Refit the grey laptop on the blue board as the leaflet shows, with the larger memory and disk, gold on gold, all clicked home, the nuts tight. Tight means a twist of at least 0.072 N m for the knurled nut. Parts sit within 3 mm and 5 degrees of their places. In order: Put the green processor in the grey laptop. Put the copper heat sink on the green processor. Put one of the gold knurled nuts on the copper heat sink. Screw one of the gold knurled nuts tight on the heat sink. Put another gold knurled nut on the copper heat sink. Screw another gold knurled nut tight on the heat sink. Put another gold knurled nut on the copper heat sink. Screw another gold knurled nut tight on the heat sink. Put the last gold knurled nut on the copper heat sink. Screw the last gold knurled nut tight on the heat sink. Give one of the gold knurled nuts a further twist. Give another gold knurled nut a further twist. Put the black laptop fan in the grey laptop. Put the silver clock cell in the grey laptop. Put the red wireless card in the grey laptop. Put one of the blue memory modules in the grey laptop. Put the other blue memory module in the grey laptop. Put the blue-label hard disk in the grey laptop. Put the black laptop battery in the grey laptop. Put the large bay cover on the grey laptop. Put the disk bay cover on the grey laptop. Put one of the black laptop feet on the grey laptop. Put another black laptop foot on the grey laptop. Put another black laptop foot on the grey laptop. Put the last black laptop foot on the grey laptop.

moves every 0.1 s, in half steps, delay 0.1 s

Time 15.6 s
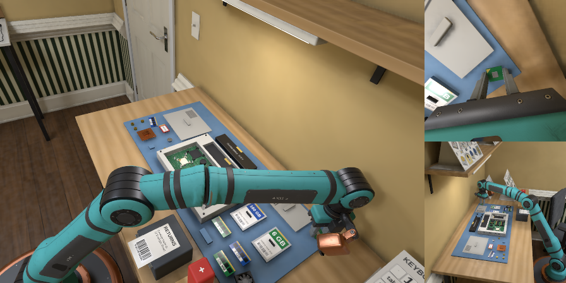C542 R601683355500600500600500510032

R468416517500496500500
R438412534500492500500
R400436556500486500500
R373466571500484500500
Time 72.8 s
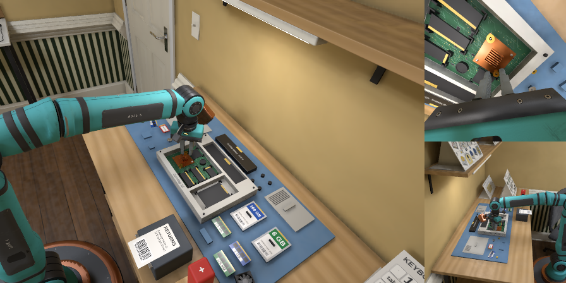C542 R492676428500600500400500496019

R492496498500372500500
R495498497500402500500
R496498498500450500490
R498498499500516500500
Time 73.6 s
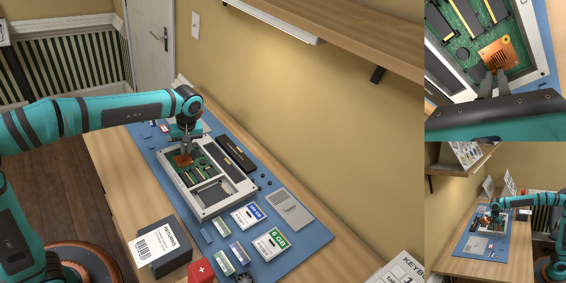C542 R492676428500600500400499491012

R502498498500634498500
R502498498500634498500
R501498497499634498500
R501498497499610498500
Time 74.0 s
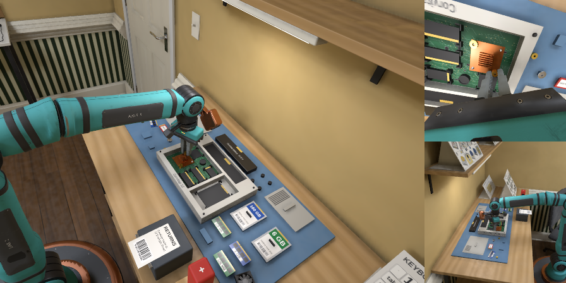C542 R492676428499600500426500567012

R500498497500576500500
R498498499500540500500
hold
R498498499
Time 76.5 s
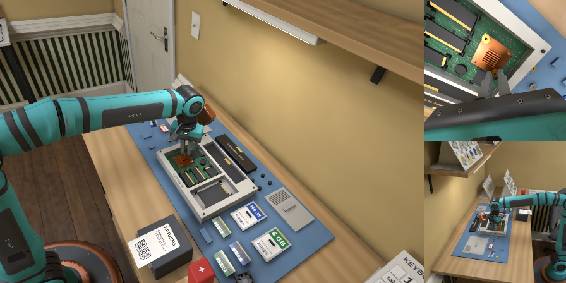C542 R492676428499600500406499535012

R499498498499578498500
R499498498499548498500
R499498499499522499500
hold
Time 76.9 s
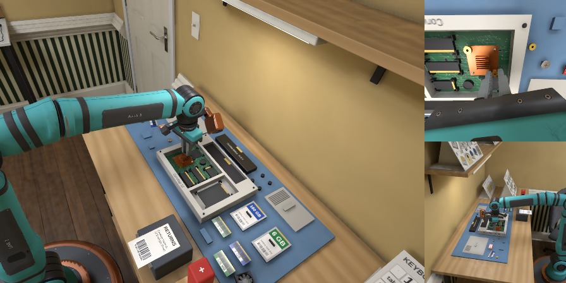C542 R492676428500600500431500572013

hold
hold
R499498499500502500510
R499498499500502500506
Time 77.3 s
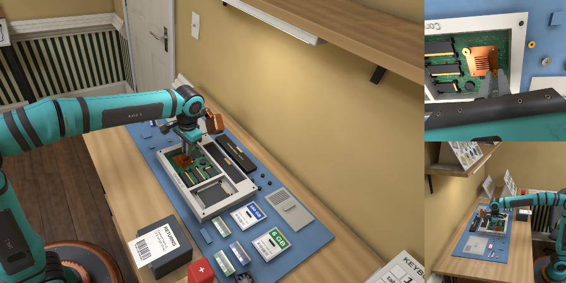C542 R492676428500600500432500573017

hold
hold
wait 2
R497476500
R493456505
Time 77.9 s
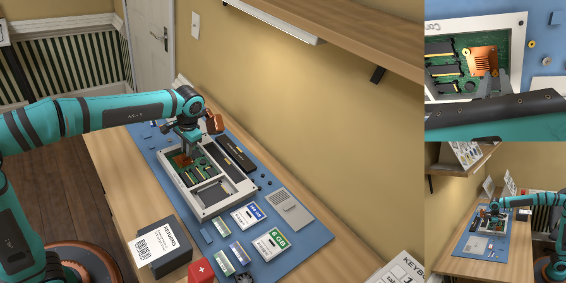C542 R492675428500600500433500574019

R465448533501502499500
R430456564501506499500
R398472594500508500500
R384486608500510500503
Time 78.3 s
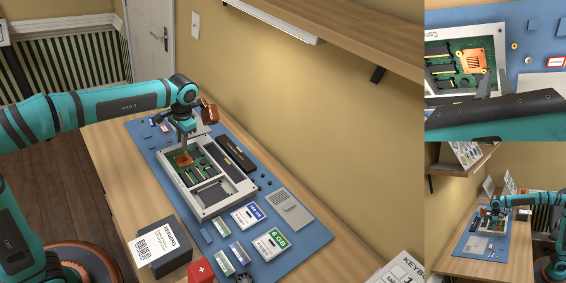C542 R482668437501600500435500576019

R376496615502510501500
R374498617502512501500
R373498616502512501500
R375500616502512501500
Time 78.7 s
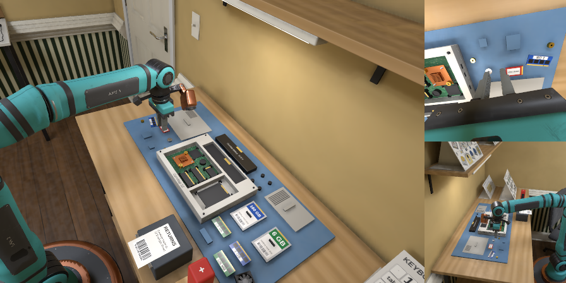C542 R461667458501600500440501580022

R379504610502510501500
R389508600500510503500
R419522573
R450532546
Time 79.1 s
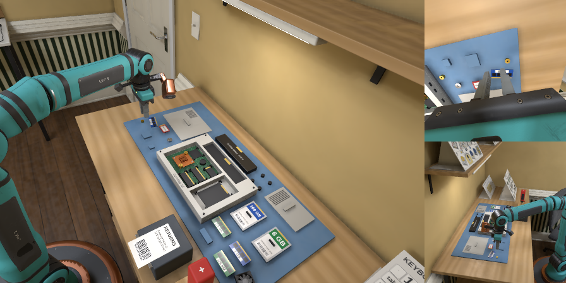C542 R441669476501600499445501583022

R478526519502502501500
hold
R498502499
hold
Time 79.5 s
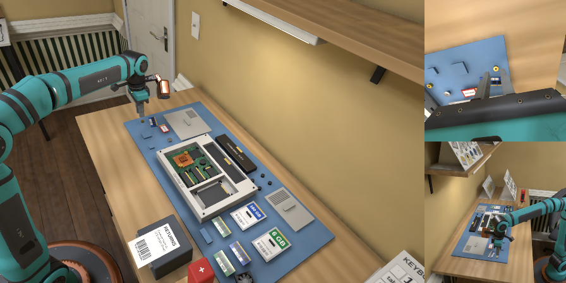C542 R439672479500600500446500584022

hold
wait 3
R502498497
hold
hold
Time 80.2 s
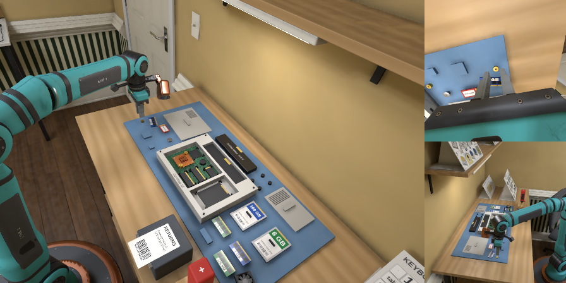C542 R439673478500600500446500584022

R499496497
hold
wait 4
R500512500
R499528502
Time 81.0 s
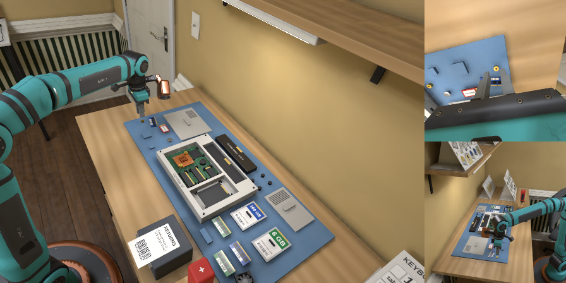C542 R439673478500600500446500584022

R499540502
R500540500
R501532498
R499524497
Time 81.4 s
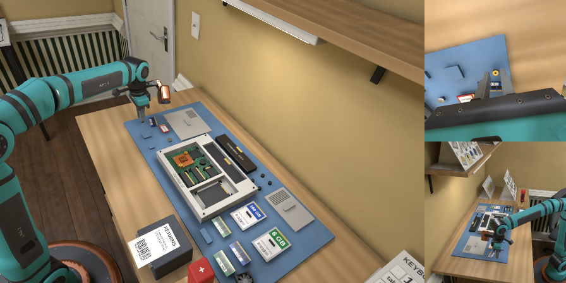C542 R439680479500600500446500584022

R499514497
R499506497
hold
hold
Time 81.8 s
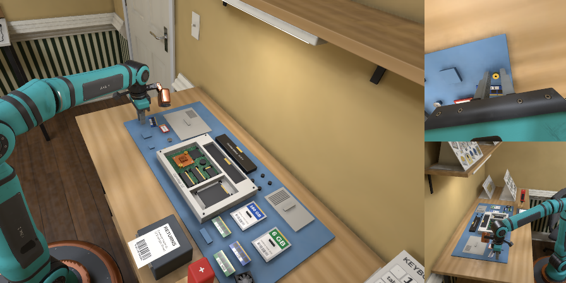C542 R439682479500600500446500584022

hold
R498498499500500500488
hold
hold
R501498498500500500496
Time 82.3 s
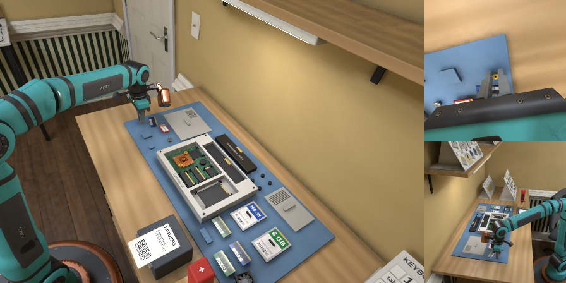C542 R439682479500600500446500584013

hold
R501498498500500500496
R499498497500500500504
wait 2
R499470497
R502444494
R515420477
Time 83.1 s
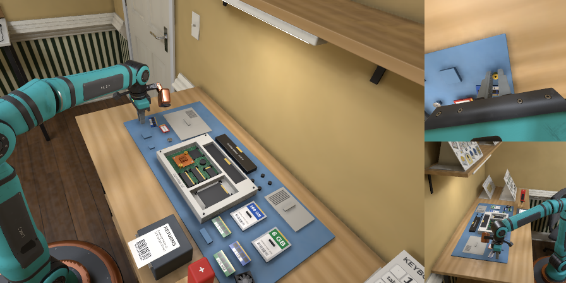C542 R439680479500600500446500584013

R533418452500498500500
R556438422500496500500
R572466397500494500500
R583488382500494500500
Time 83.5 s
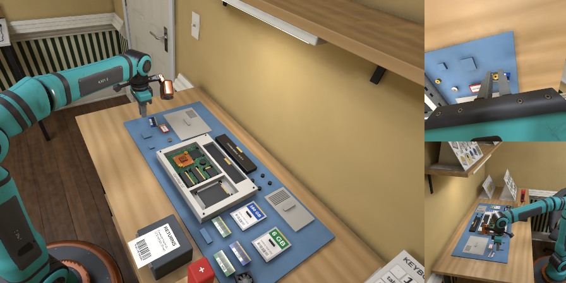C542 R446668470500600500444500583013

R586496377500494500500
R586498377498494499500
R585500377500494497500
R587500378500494497500
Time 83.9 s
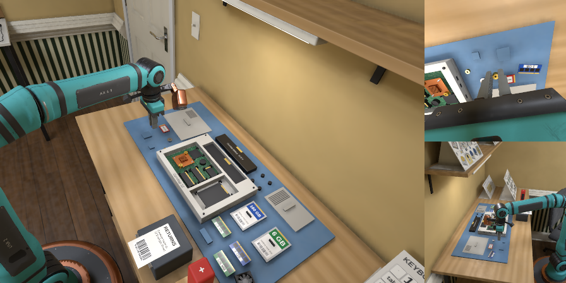C542 R461667449499600501441499581013

R585500379498494499500
R579502387498494499500
R569508399498494499500
R549518427
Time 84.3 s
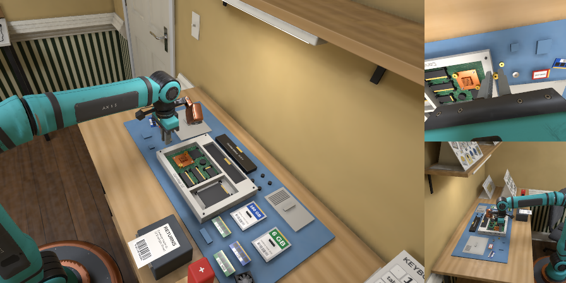C542 R476668428499600501438499579013

R530524455
R513520480
R505510491498498499500
hold
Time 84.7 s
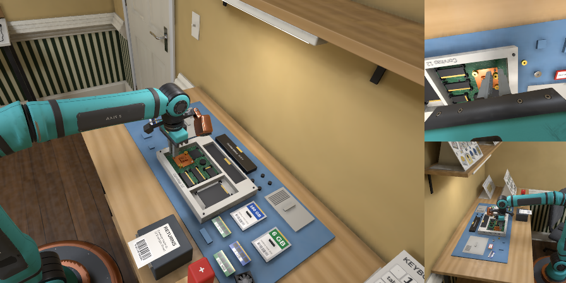C542 R481671420500600500437499578013

hold
R497498500
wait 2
R497498500
hold
R497498500
R497498500
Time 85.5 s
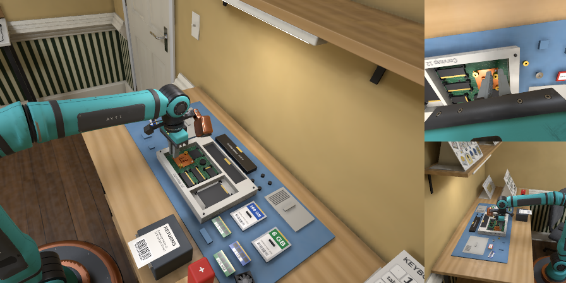C542 R481672421500600500437500577013

hold
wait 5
R498506499500504500500
R497514497500506500500
R497516497
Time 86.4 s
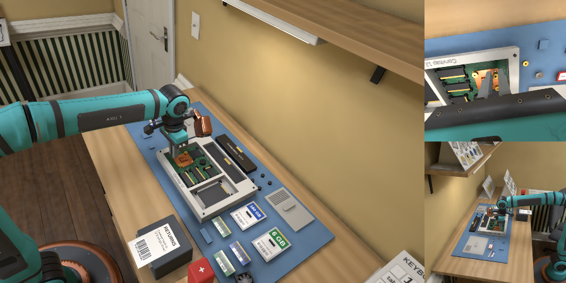C542 R481673421500600500438500579013

R498512499
R498508499
R498508499
hold
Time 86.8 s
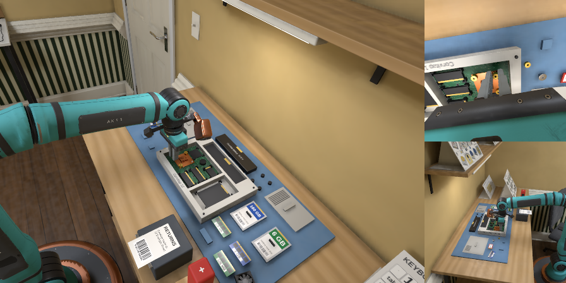C542 R481675420500600500439500579013

hold
R497502500500546500500
R496502502500592500500
R498502503500626500500
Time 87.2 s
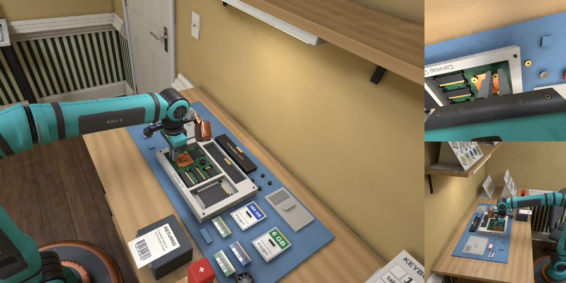C542 R481675421500600500459500591013

R498502504500632500500
R499502504500634500500
R500502502500634500500
R500502502500634500500
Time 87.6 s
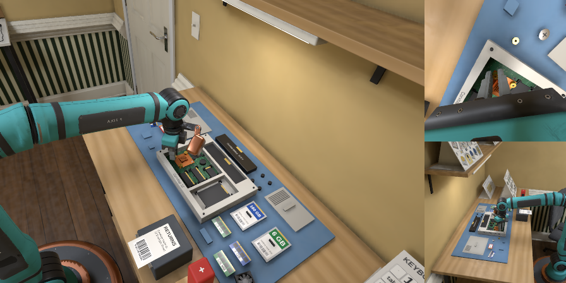C542 R481675421500600500539500592013

R501502502500634500510
R500502500500578500503
R499500499500490500500
R495498497500414500500
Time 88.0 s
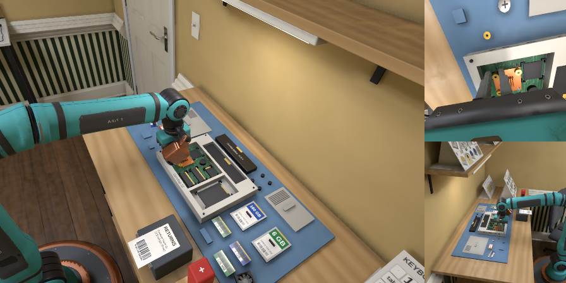C542 R481676421500600500578500562016

R495498496500380500500
R494498497500384500500
R489496502500424500500
R484496504
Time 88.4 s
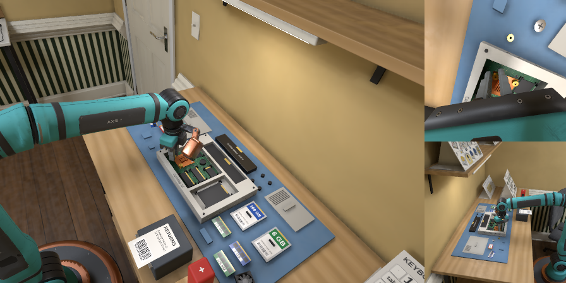C542 R480676421500600500524500597016

R485496499500492500500
R494496493
R508498490500500500500
R521498492
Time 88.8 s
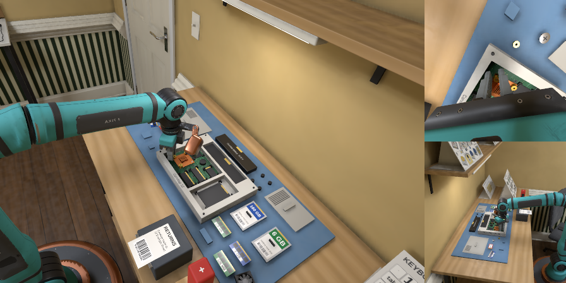C542 R479676421500600500520500598016

R527498491
R527498493
R518498499
R507498505
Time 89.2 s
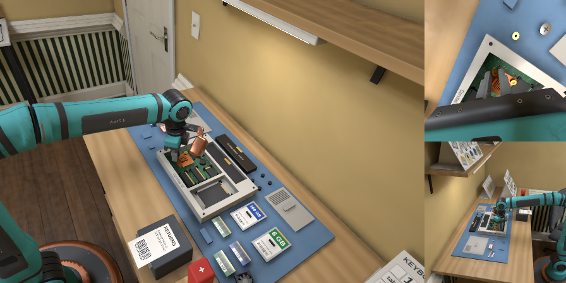C542 R484676420500600500520500598016

R489498508
R477498509
R469496506
R470496504
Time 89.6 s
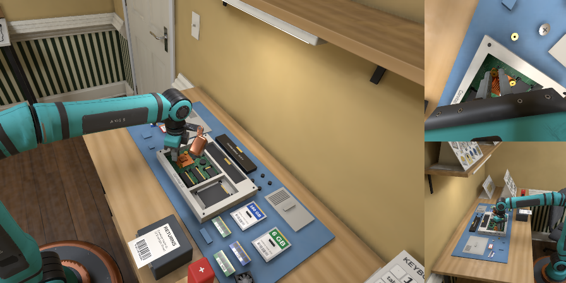C542 R481676421500600500520500598016

R477498498
R491498494
R506498491
R521498492
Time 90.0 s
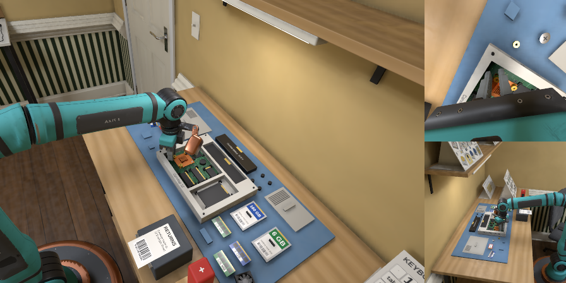C542 R479676421500600500520500598016

R527498491
R527498493
R518498498
R507498505
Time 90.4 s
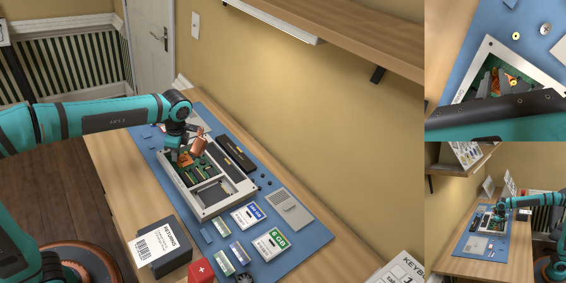C542 R484676420500600500520500598016

R489496508
R477496507
R469496506
R470498504
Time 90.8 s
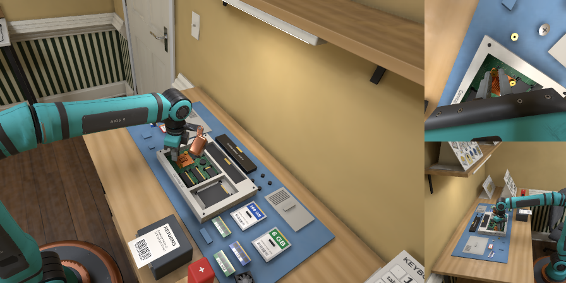C542 R481676421500600500520500598016

R479498498
R491498494
R506498491
R519498492
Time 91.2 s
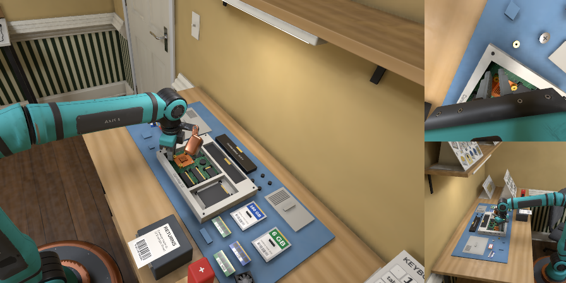C542 R479676421500600500520500598016

R529498490
R527498491
R517498493
hold
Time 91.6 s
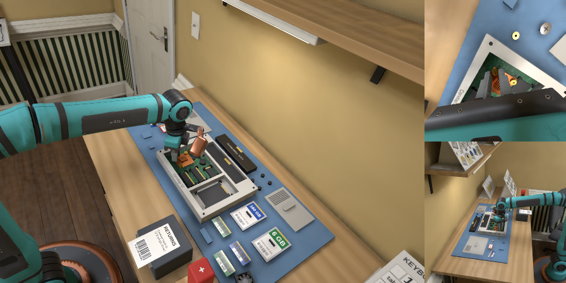C542 R484676420500600500520500598016

R501498496
hold
hold
hold
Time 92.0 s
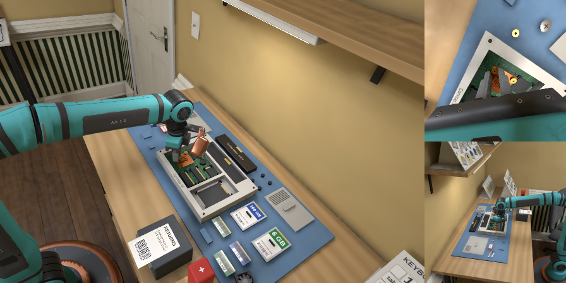C542 R484676420500600500520500598017

R500498498
R500498502
R499498506
R489498508
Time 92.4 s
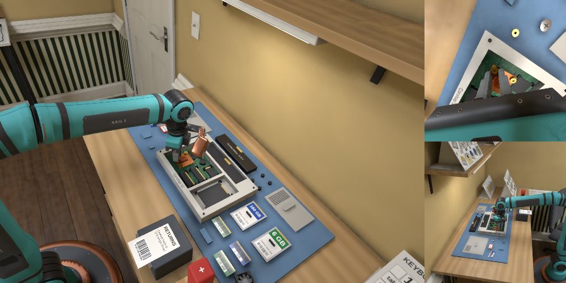C542 R484676420500600500520500598016

R479498508
R471496506
R468496504
R476496501
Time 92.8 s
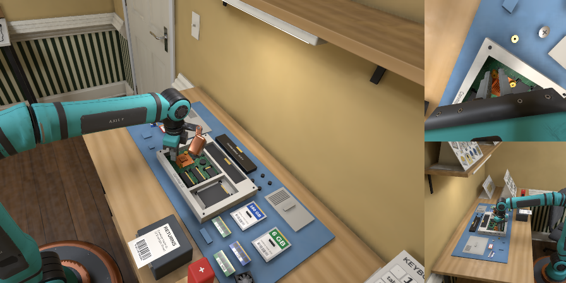C542 R480676421500600500520500598016

R487498495
R504498491
R518498490
R527498491
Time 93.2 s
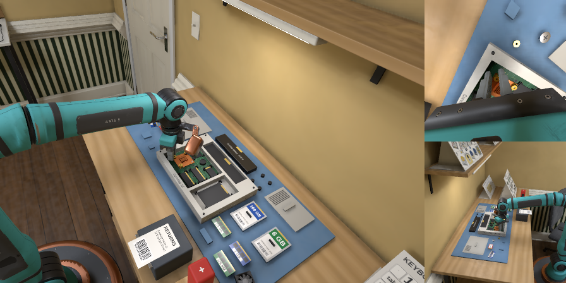C542 R480676421500600500520500598016

R527498493
R520498496
R509498504
R493498507
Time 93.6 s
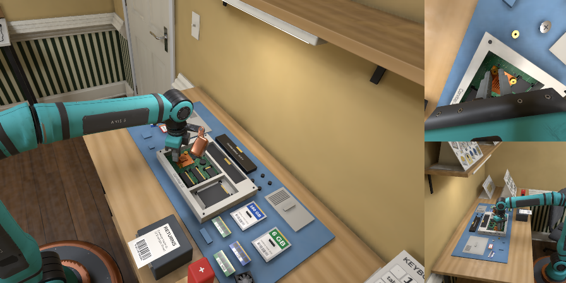C542 R484676420500600500520500598016

R479498508
R471498506
R469498506
R478498500
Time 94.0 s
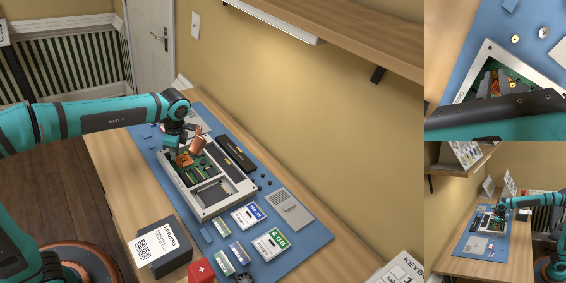C542 R480676421500600500520500598016

R487498495
R504496491
R516496491
R527498491
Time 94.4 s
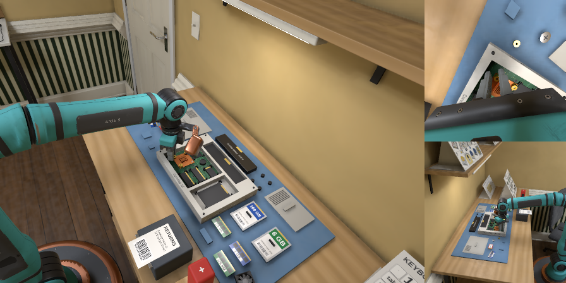C542 R480676421500600500520500598016

R527498493
R520498498
R509498504
R493498507
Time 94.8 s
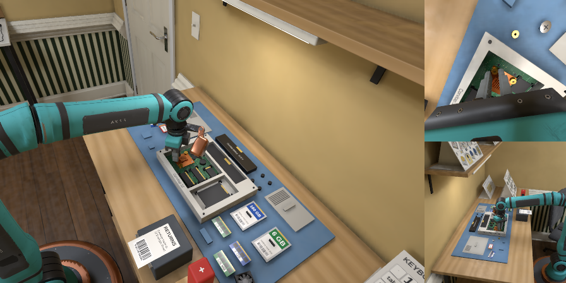C542 R484676420500600500520500598016

R479498506
R471498506
R469498506
R478498500
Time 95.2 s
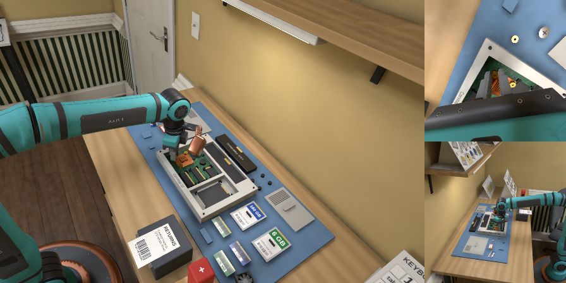C542 R480676422500600500520500598016

R487498495
R504496491
R516496491
R527498491
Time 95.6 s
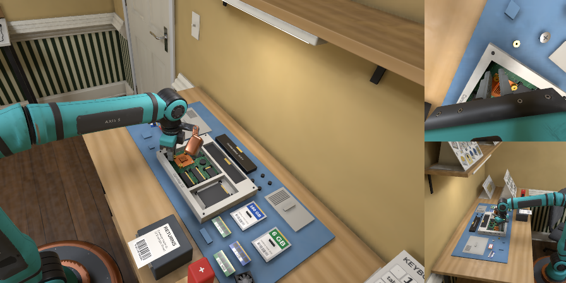C542 R480676421500600500520500598016

R527498493
R520498498
R509498504
R493498507
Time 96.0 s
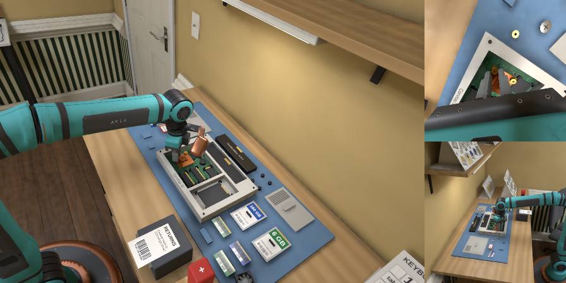C542 R484676420500600500520500598016

R479498506
R471498506
R469496506
R478496500
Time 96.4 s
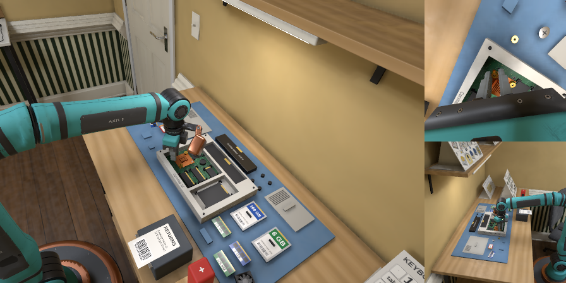C542 R480676421500600500520500598016

R487498495
R502498491
R516498491
R527498491
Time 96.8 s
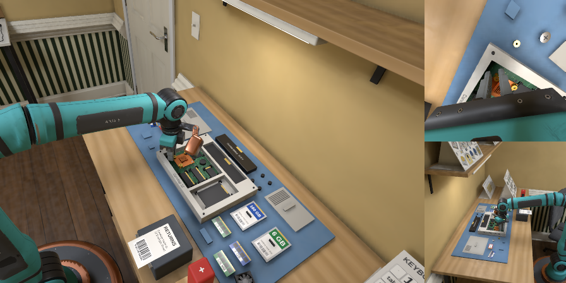C542 R480676421500600500520500598016

R529498490
R519498492
hold
hold
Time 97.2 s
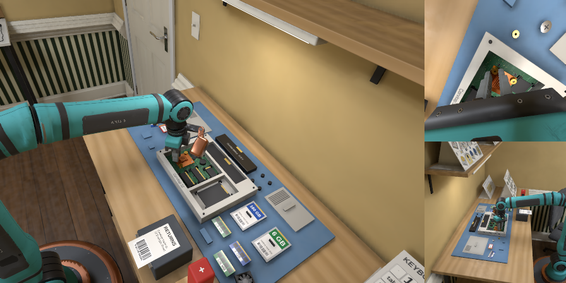C542 R484676420500600500520500598016

hold
R500498502
R499498506
R491498508
